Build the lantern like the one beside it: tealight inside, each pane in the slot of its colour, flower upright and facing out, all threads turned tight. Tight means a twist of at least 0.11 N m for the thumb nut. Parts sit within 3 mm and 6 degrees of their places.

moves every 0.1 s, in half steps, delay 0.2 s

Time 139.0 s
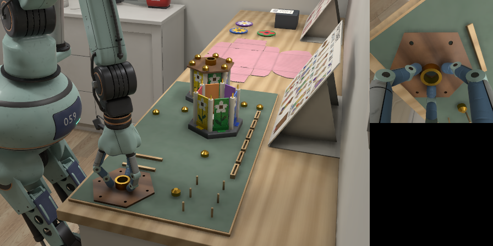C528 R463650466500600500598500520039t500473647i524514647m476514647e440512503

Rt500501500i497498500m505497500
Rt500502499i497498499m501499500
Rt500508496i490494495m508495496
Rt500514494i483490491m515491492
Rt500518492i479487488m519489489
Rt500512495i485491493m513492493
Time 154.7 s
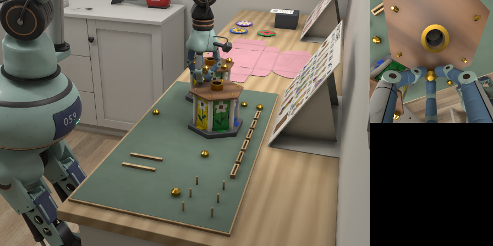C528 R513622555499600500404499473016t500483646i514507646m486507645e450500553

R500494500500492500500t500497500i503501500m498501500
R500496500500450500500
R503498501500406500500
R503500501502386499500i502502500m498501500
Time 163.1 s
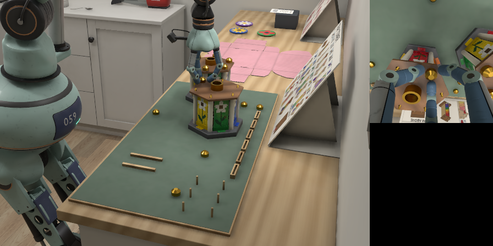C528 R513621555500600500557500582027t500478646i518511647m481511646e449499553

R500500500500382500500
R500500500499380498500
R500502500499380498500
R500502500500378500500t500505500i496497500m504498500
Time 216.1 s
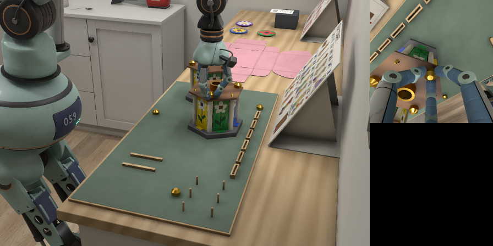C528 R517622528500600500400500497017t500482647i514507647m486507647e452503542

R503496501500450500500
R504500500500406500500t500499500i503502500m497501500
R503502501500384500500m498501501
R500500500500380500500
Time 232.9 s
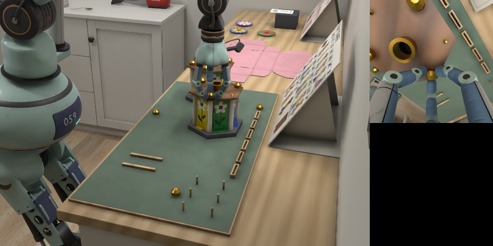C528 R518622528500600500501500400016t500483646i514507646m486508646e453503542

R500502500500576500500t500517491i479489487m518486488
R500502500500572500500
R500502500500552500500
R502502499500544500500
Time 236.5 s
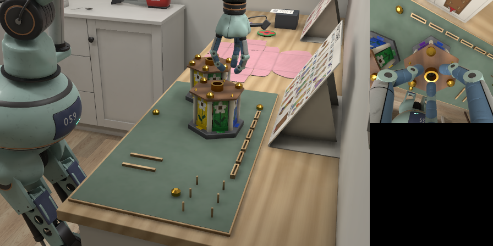C528 R534609544499600500468499405031t500476646i521512647m479512646e456505549

R542520544499412498500
R542520544499412498500
R542522544502414499500
R541524543502414499500
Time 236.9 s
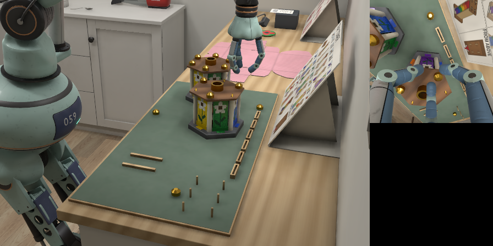C528 R543613554500600499532499405032t500476646i521512647m479512647e463512553

R540528541500414500500
R537534540500412500500
R534540535502414499500
R531546530502414499500
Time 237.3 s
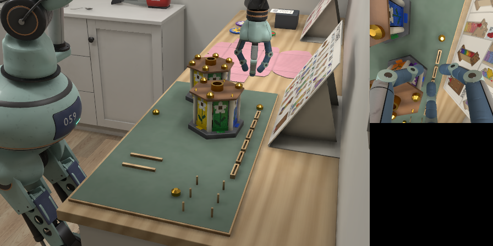C528 R552619563499600499583500444032t500476646i521512647m479512647e471522557

R526550526499414498500
R522558524499414498500
R516568518502420499500
R512576511502428499500
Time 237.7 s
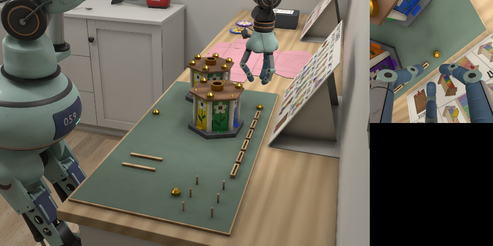C528 R558629570500600499600500506032t500476646i521512647m479512647e477533561

R508566505500452500500
R502550503500478500500
R501526502
hold
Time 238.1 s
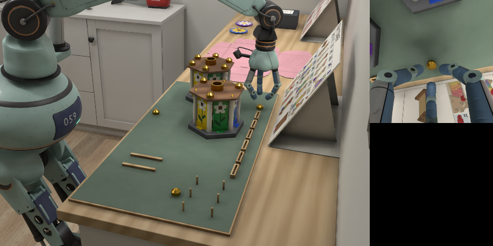C528 R561644572499600500588501548032t500476646i521512647m479512647e482544563

R499500498
hold
R500502500
R499514498
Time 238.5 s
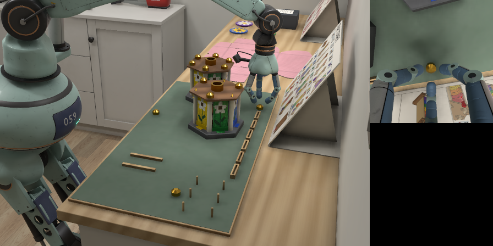C528 R561646572500600500587500549032t500476646i521512647m479512647e482546563

R499526498
R501528497
R502524499
R500516500
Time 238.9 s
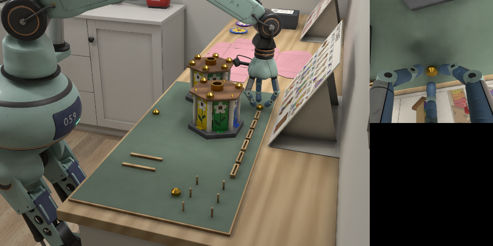C528 R560649572500600500587500548032t500476646i521512647m479512647e483548563

hold
hold
Rt500504500i495497500m504498500
hold
Rt500504500i495497499m504498500
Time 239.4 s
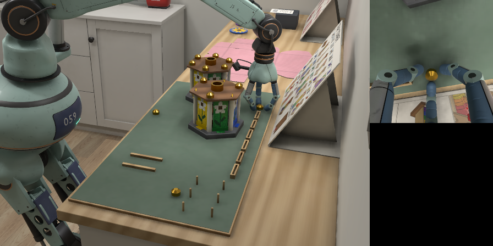C528 R560652571500600500588500548031t500476646i521512647m479512647e483550563

Rt500504500i495497499m504498500
Rt500504500i495497500m504498500
Rt500504500m504497500
Rt500501499i497498498m503498498
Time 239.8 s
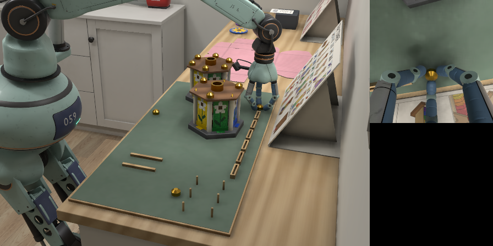C528 R560652571500600500588500548021t500481646i515509646m484510647e483550563

Rt500505497i493496495m508496495
Rt500509496i489493493m512494493
Rt500509496i488494494m512494494
hold
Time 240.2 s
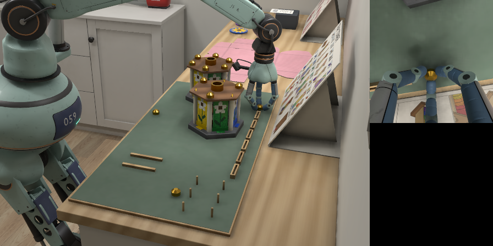C528 R560652571500600500588500548018t500483646i514508646m485508646e483550563

hold
R500478500500498500500i489494494
R499456498500490500500
R496436498500464500500
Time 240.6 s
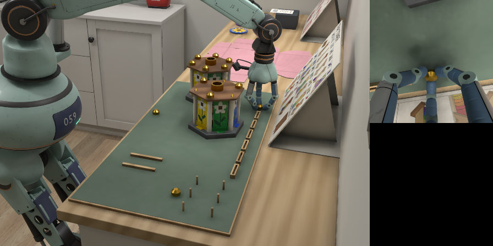C528 R560652571500600500588500548016t500484646i513508646m486508646e483550563

R492426495500438500500
R487426494500424500500
R483432492500420500500
R477436491500418500500
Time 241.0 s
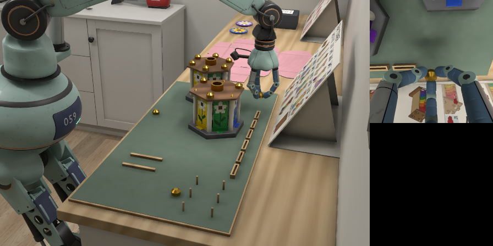C528 R560640571500600500572500569016t500484646i513508646m486508646e481541562

R473440487500416500500
R469444484498418501500
R465448482498418501500
R459450481500418500500
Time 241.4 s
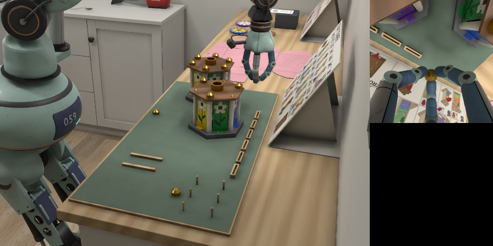C528 R555626569500600500519500598016t500484646i513508646m486508646e475529560

R456454478500418500500
R453458478500418500500
R450464477499418503500
R448470474498418501500
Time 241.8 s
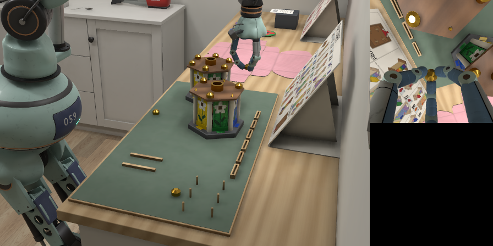C528 R546615565501600500459500591016t500484646i513508646m486508646e467516558

R447482472500416500500
R451508474500422500500
R459536481498436501500
R476546489499460503500
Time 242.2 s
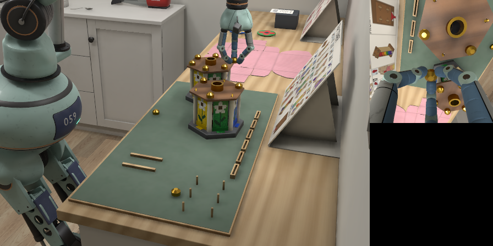C528 R535608559500600500414500551016t500484646i513508646m486508646e457506555

R492540495501482502500
R499524498500494500500
hold
hold
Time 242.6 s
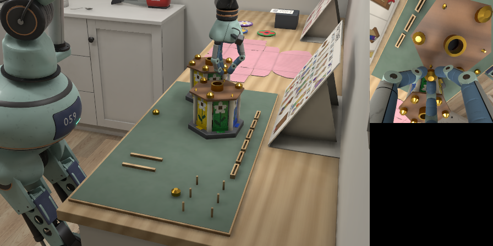C528 R529617556499600500402499520016t500484646i513508646m486508646e457506554

hold
hold
R500508500500498500500
R499518498
R499522498
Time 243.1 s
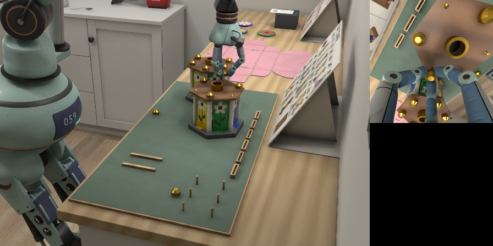C528 R529618556500600500402500519016t500484646i513508646m486508646e457506554

R500518500500508500500
R498512501500550500500
R498506501500594500500
R498502501500616500500
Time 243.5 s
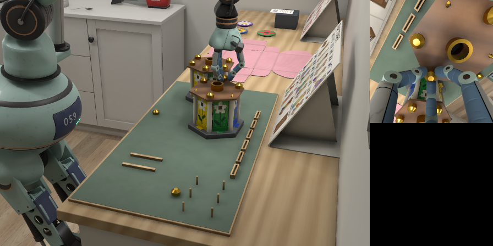C528 R529621556500600500402500520016t500484646i513507646m486508646e459508554

R498502501500620500500
R498502501500622500500
R499502503501622502500
R501502502501620502500m510493495
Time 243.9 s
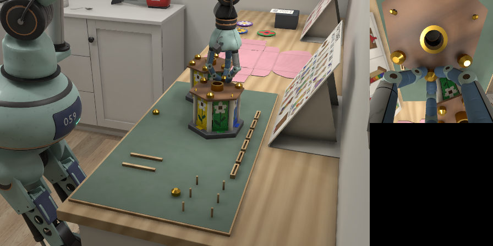C528 R529622556500600500444500583016t500484646i513507646m486508646e459507554

R500502500500620500500
R500502500500618500500
R500502500500620500500
R500502500500620500500
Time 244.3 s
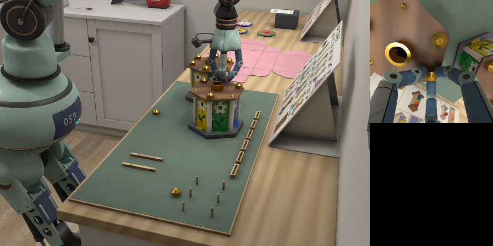C528 R529622556500600500530500595016t500484646i513507646m485508646e459508554

R500502500500622500500
R500502500500620500500
R500502500500618500500
R499502498500620500500
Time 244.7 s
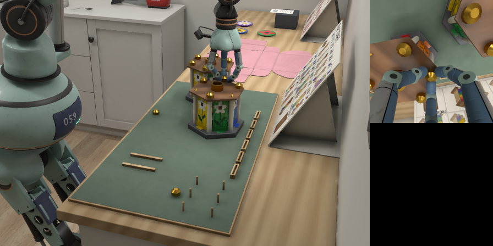C528 R529622557500600499594500535016t500484646i513507646m485508646e459508554

R499502498502620499500
R499502498502622499500
R499502498500622500500
R499502498501618502500
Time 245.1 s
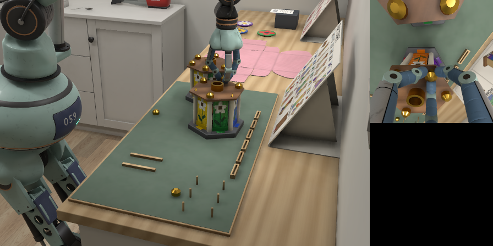C528 R530622557500600499586500450016t500484645i513507646m485508646e459508554

R499502498500618500500
R499502498500618500500
R497502499500620500500t500508496i488496494
R497502499500622500500
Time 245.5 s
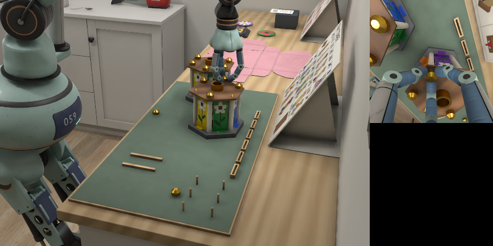C528 R530622556500600500515500401016t500484646i514507646m486508646e459508554

R497502499500620500500
R497502499500620500500
R497502499500612500500
R498502501500570500500
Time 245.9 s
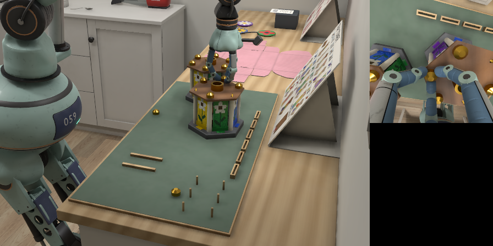C528 R530622556500600500432500427016t500484645i513507646m486508646e459508554

R498502501500526500500
hold
hold
R498496501t500504499i494498498m505497498
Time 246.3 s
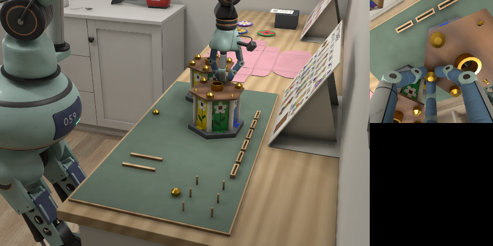C528 R529622556500600500404500472016t500484645i513507645m485508646e459508554

R498492501501500502500t500499500i499500500m501500500
Rt500498500i502501500m498501500
R500494500500492500500t500498499i502501499m497501499
R501496502500450500500
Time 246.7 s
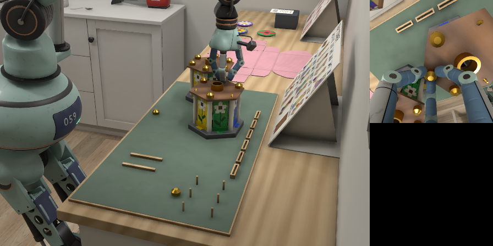C528 R529621556500600500404500473018t500482646i514507646m485508647e459508554

R501498502500404500500m499501500
R503500501500384500500
R503500501500382500500
R500502500500380500500
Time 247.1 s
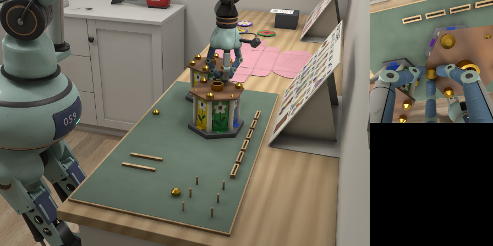C528 R529621556499600500420499440022t500480645i516509645m482509646e459508554

R500500500500380500500t500499501i502501501m499501500
R500500500502380499500
R500500500502378499500
R500500500500380500500t500499500i501501500
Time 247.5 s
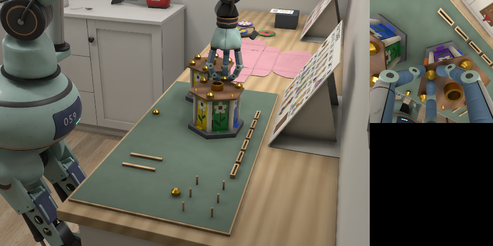C528 R530621556499600499496499400023t500480645i516509646m482510646e459508554

R500500500500380500500t500499500i501501500
R500502500500380500500i501501500
R500502500500380500500
R500500500500382500500
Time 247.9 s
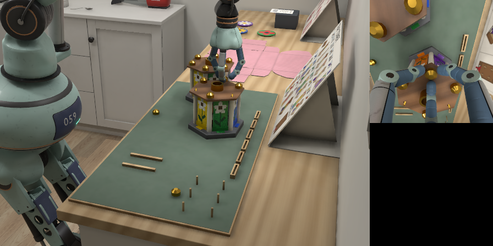C528 R530621556500600500576500435026t500479646i518510646m481510646e459508554

R500500500500380500500i500501500
R500500500500380500500
R500500500500380500500
R500500500500380500500
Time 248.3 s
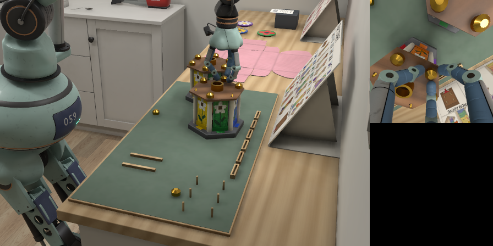C528 R530621556500600500598500518027t500478646i519510646m481511646e459508554

R500500500500380500500
R500502500500380500500
R500502500499380498500
R500500500499380498500
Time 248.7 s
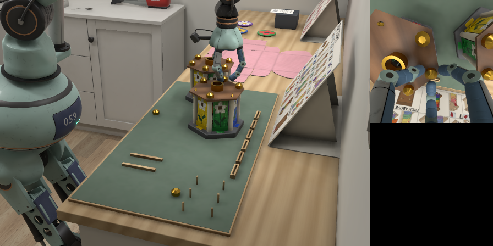C528 R530621556500600500547500588027t500478646i519511646m481511646e459508554

R500498500500380500500
R500500500500382500500
R500502500500382500500t500504500i496498500m504498500
R500500500500380500500
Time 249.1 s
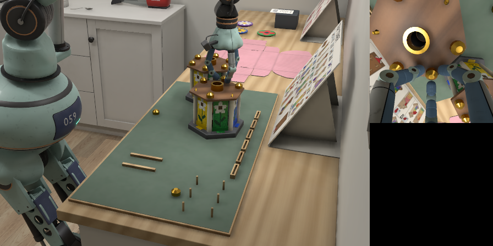C528 R530621556500600500460500592027t500478646i519511646m481511646e459508554

R500500500500388500500t500504500i496498500
R500500500500430500500t500504500i496497500m504498500
Rt500504500i501499500m500501500
R500500500500496500500t500502499i496497498m504498498
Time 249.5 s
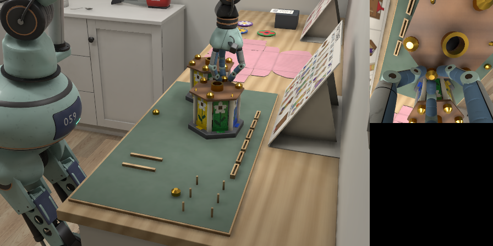C528 R530621556499600500404499529020t500482646i516510647m484509646e459508554

Rt500505497i491494495m509495495
Rt500508495i487492493m513493493
R500500500500508500500t500505497i492495495m508496496
R500500500500550500500i492496496
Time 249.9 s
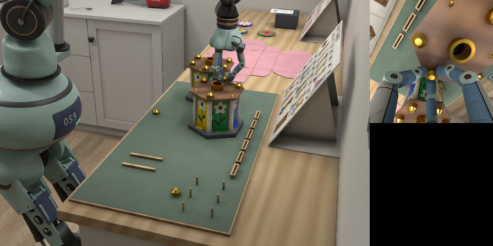C528 R530621556499600500402499517018t500483646i515509647m485508646e459508554

R500500500500594500500m507497497
R499500498500616500500t500506498i491496496m508496497
R499500498500622500500t500507497i490495495m509495496
R499500498500620500500i489495495m510494495
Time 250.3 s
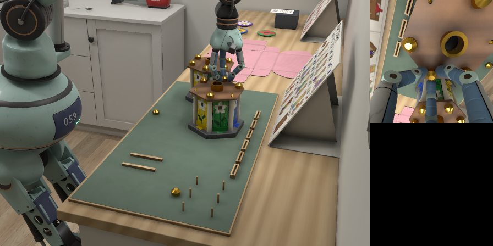C528 R530622556499600500414499550017t500484646i515508646m486508646e459508554

R500500500500620500500t500508497i488494494m511494494
R500500500500620500500
R499500498500620500500
R499498498500620500500
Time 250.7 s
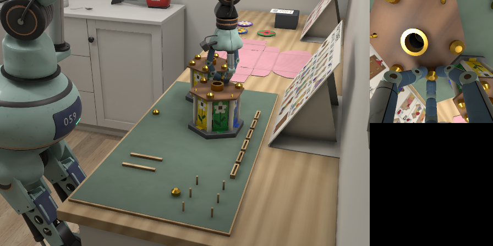C528 R530622556500600500486500599017t500484646i514509646m486508646e459508554

R500500500501620502500
R500500500501622502500
R500500500500620500500
R498498501500618500500
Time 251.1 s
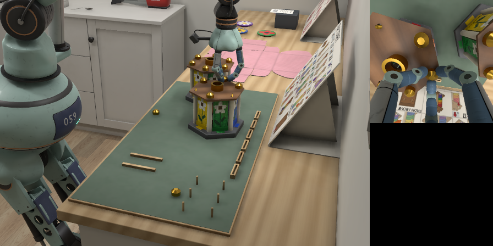C528 R529622556500600500569500573016t500484646i515509646m486508646e459508554

R498498501500622500500
R500500500500622500500
R500500500500620500500i487495494
R500498500500618500500
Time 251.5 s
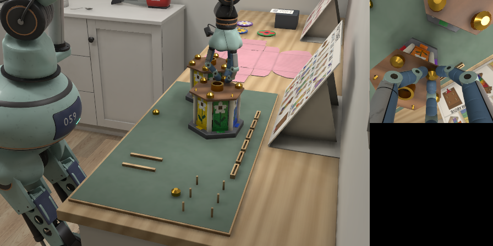C528 R529622556500600499600500491016t500484646i515508646m486508646e459508554

R500498500500620500500
R500500500500618500500
R500500500500618500500
R500498500500620500500
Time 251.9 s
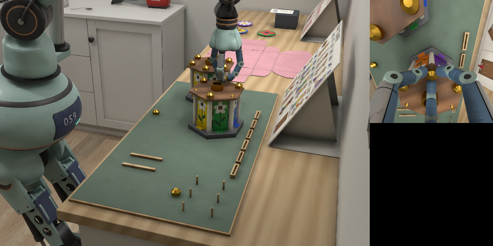C528 R529622556499600499555500417016t500484646i514509646m486508646e459508554

R500498500499622498500
R500498500499620498500
R500498500500618500500t500506497i490497495m508496496
R502498499500618500500t500502499i496499499m503499499
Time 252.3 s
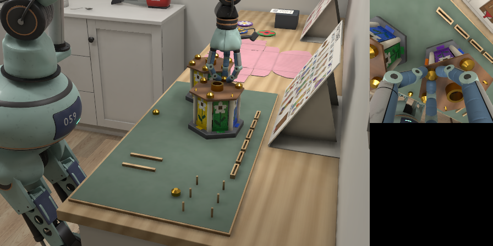C528 R529622557499600500469499405016t500484646i514509646m486508646e459508554

R500496500500612500500t500499500i501500500m499501500
R500496500500570500500t500497500i503501500m498501500
Rt500497500i503502500m497501500
R500498500500504500500
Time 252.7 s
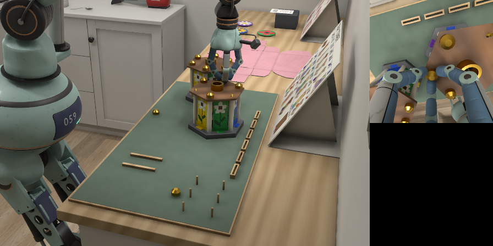C528 R530621557500600500408500461019t500483646i516509647m485509646e459508554

R500500500t500498500i501501500
R500500500500492500500t500498500m499501500
R500500500500450500500
R500498500500406500500i501500500
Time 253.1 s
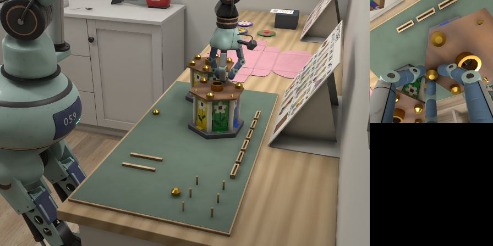C528 R530621556500600500404500473025t500480646i518511647m482510646e459508554

R500500500500384500500
R500500500500380500500m499500501
R500500500500380500500
R500500500500380500500
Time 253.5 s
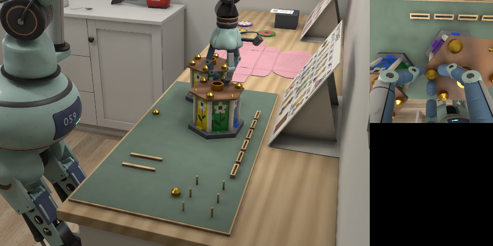C528 R530621556499600500435499424027t500479646i519511647m482511646e459508554

R500500500500380500500
R500500500500380500500
R500500500500382500500
R500502500500382500500
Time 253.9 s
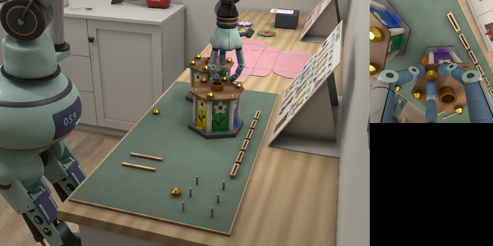C528 R530621556499600499519499402027t500479646i519511647m481511647e459508554

R500500500500380500500
R500500500500380500500
R500500500500380500500
R500502500501380502500
